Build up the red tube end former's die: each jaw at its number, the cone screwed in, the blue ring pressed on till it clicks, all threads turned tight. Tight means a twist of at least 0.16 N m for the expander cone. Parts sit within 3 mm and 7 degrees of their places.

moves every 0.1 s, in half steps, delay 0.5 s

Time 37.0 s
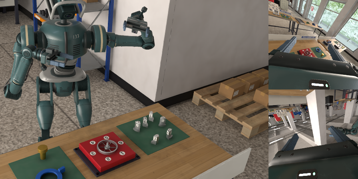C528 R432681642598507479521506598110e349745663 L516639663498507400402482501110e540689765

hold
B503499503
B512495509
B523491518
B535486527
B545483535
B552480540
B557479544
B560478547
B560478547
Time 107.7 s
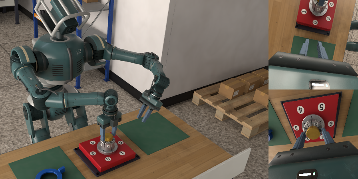C528 R492739566500600500566500575056e417691565 L532730596461587469438500578029e542689687

R500500500500390500500
R500500500500390500500
R500500500500390500500
R500500500500390502500
R500500500500390502500
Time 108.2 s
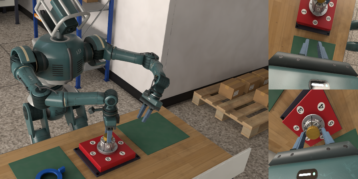C528 R492739566500600500469500595056e417690564 L532730596461587469438500578029e542689687

R500500502502390500500
R500500500502390500500
R500500500500390500500
R500500500500390500500
R500500500500390500492
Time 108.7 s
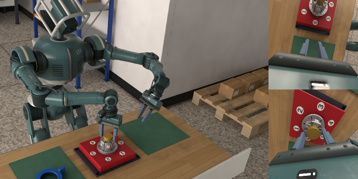C528 R492739566500600500403500523056e417688564 L532730596461587469438500578029e542689687

R500500498500390500500
R500500500500406500484
R500500500500482500500
R500500502500562500500
R500500502500602500500
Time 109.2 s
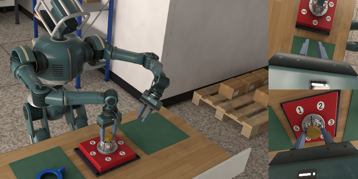C528 R492739566500600500430500428056e417687564 L532730596461587469438500578029e542689687

R500500500500610500493e502512502
R500500500500610500504
R500500500500610500500
R500500500500610500500
R500500500500610500500
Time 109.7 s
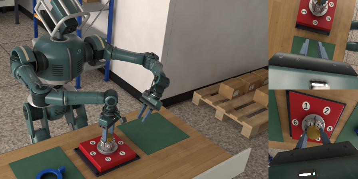C528 R492739566500600500443500418042e417687564 L532730596461587469438500578029e542689687

R500500500500612500500
R500500500500612500500
R500500500500610500500
R500500500500610500500
R500500502498610500500
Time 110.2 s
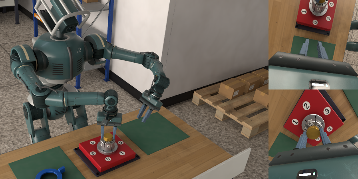C528 R492739566500600500400500506042e417689565 L532730596461587469438500578029e542688687

R500500502498610500500
R500500502498610500500
R500500502498610500500
R500500502498610500500
R500500502498610500500
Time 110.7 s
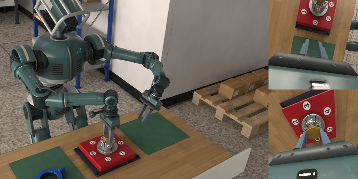C528 R492739566500600500454500589042e417690565 L532730596461587469438500578029e542688687

R500500502500610500500
R500498502500610500500
R500498502500610500500
R500498502500608500500
R500498502500610500500
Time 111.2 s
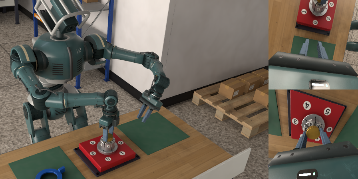C528 R492740566501600500553500585042e417691565 L532730596461587469438500578029e542688687

R500498502500610500500
R500498502500610500500
R500498502500610500500
R500498502500610500500
R500498502500602500500
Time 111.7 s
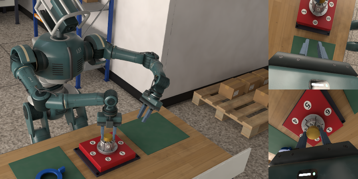C528 R492740566500600500600500499042e417693565 L532730596461587469438500578029e542688687

R500498502500564500500
R500498502500524500500
hold
hold
R500498502500454500513
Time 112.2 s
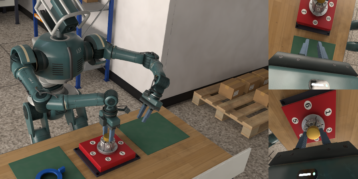C528 R492740566499600500551500414042e418695566 L532730596461587469438500578029e542688687

R500498502500408500500
R500498500500390500500
R500500498500388500500
R500502498500390500500
R500500500500390500500
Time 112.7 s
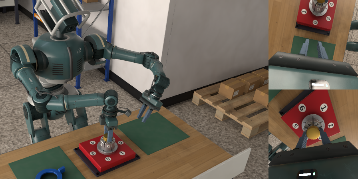C528 R492740566499600500537500407042e418696566 L532730596461587469438500578029e542688687

R500500500500390500500
R500500500500390500500
R500500500500390502500
R500500500500390500500
R500500500502390500500
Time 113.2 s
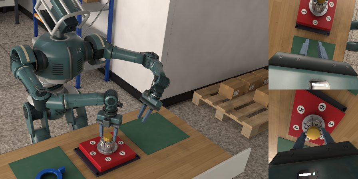C528 R492740566500600500598500483055e417693565 L532730596461587469438500578029e542688687

R500500500500390500500
R500500500500390500500
R500500500500390500500
R500500500500390500500
R500500500500390500500
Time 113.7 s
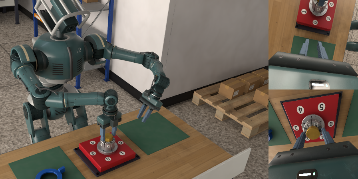C528 R492740566500600500566500575055e417691565 L532730596461587469438500578029e542688687

R500500500500390500500
R500500500500390500500
R500500500500390502500
R500500500500390502500
R500500500502390500500
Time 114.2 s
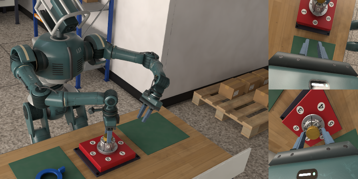C528 R492740566500600500469500595055e417689564 L532730596461587469438500578029e542688687

R500500500502390500500
R500500500500390500500
R500500500500390500500
R500500500500390500500
R500500500500390500492
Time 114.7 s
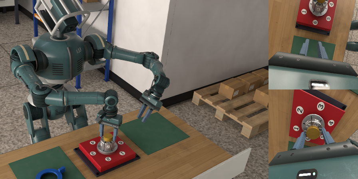C528 R492740566500600500403500523055e417688564 L532730596461587469438500578029e542688687

R500500500500390500500
R500500500500406500484
R500500500500482500500
R500500502500564500500
R500500500500602500500
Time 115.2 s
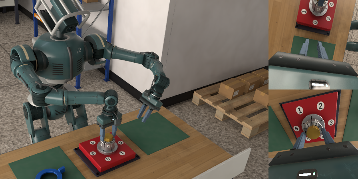C528 R492740566500600500430500428055e417687564 L532730596461587469438500578029e542688687

R500500500500610500493
R500500500500610500504e502514502
R500500500500610500500
R500500500500610500500
R500500500500610500500
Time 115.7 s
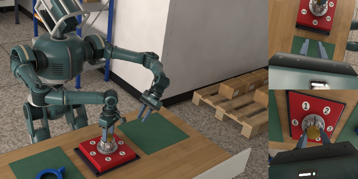C528 R492740566500600500443500418043e417686564 L532730596461587469438500578029e542688687

R500500500500610500500
R500500500500610500500
R500500500500610500500
R500500500500610500500
R498500500498610500500
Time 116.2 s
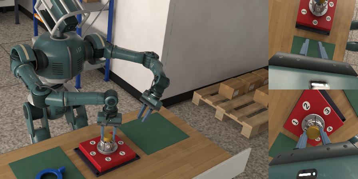C528 R492740566500600500400500506042e417688565 L532730596461587469438500578029e542688687

R498500502498610500500
R498500502498610500500
R498500502498610500500
R498500502498610500500
R498500502498610500500
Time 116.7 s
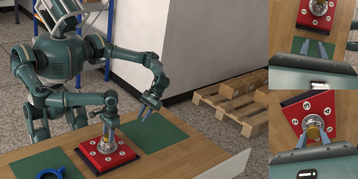C528 R492740566500600500454500589042e417689565 L532730596461587469438500578029e542688687

R500500502500610502500
R500500502500610502500
R500500502500610500500
R500500502500610500500
R500500502500610500500
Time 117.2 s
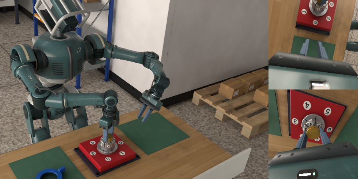C528 R492740566501600500552500585042e417691565 L532730596461587469438500578029e542688687

R500500502500610500500
R500500502500610500500
R500500502500610500500
R500500502500610500500
R500500502500602500500
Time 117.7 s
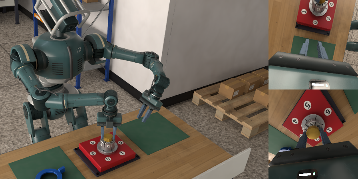C528 R492740566500600500600500499042e417692565 L532730596461587469438500578029e542688687

R502500502500564500500
R502500502500524500500
hold
hold
R502500502500454500513
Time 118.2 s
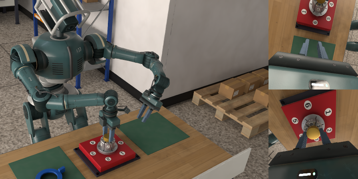C528 R492740566499600500551500414042e418694566 L532730596461587469438500578029e542688687

R502500502500408500500
R500500502502388500500
R498498498500388500500
R500498498500390500500
R500500500500390500500
